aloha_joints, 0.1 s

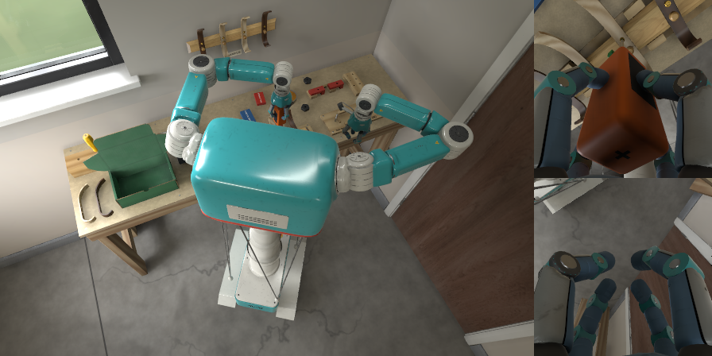R joints 64 79 -53 138 -83 92 -34, 308 -282 246, 0 0 -100, 29 -96 0, 24, tips 0 -18 123, 19 0 123, 0 19 123, -18 0 124. L joints 83 26 -71 97 -94 91 37, 397 19 201, -1 0 -100, 64 -76 0, 35, tips 0 23 122, 24 0 122, 0 -25 122, -24 0 122. Torso joints 559. Base. Camera -547 -102 1363, 48 9 -88, 20 -98 1
[1.449, 0.453, -1.244, 1.700, -1.638, 1.589, 0.647, 0.27, 0.000, 0.023, 0.122, 0.024, 0.000, 0.122, 0.000, -0.025, 0.122, -0.024, 0.000, 0.122, 1.111, 1.381, -0.921, 2.410, -1.453, 1.599, -0.586, 0.19, 0.000, -0.018, 0.123, 0.019, 0.000, 0.123, 0.000, 0.019, 0.123, -0.018, 0.000, 0.124, 0.559, 0.000, 0.000, 0.000]

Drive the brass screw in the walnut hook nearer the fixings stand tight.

[1.447, 0.455, -1.241, 1.701, -1.637, 1.591, 0.715, 0.16, 0.000, -0.012, 0.097, -0.021, 0.000, 0.082, 0.000, 0.022, 0.081, 0.022, 0.000, 0.081, 1.110, 1.381, -0.921, 2.410, -1.454, 1.599, -0.586, 0.19, 0.000, -0.018, 0.123, 0.019, 0.000, 0.123, 0.000, 0.019, 0.124, -0.018, 0.000, 0.124, 0.559, 0.000, 0.000, 0.000]
